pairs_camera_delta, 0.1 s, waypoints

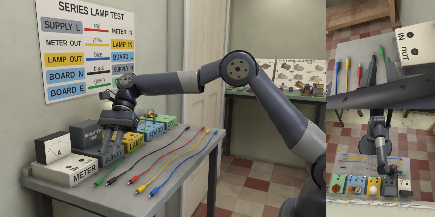R -152 121 745, -21 86 -46, -94 -5 33, 22. Base. Camera 356, 0 -98 -22

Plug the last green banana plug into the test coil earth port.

position x=-5 y=+12 z=-8 | base forward=+0 left=+0 turn_left=+0.0
